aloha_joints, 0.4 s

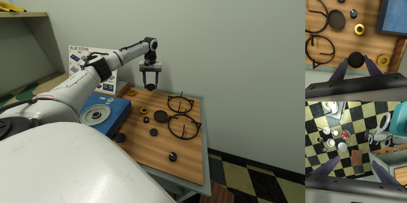R joints 114 103 -83 141 -69 113 -139, 220 -381 211, 0 0 -100, 0 100 0, 128. L joints 87 46 -76 51 80 -98 42, 580 446 135, 0 1 -100, -61 79 0, 63. Torso joints 361. Base. Head 40 41. Camera 135 54 517, 57 48 -66, 64 -76 0
[1.510, 0.797, -1.318, 0.895, 1.399, -1.704, 0.742, 0.49, 1.985, 1.799, -1.451, 2.453, -1.207, 1.969, -2.420, 1.00, 0.361, 0.000, 0.000, 0.000, 0.700, 0.720]

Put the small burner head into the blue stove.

[1.454, 1.128, -1.254, 1.282, 1.458, -1.762, 0.797, 0.41, 1.986, 1.800, -1.451, 2.453, -1.208, 1.969, -2.420, 1.00, 0.361, 0.000, 0.000, 0.000, 0.700, 0.720]
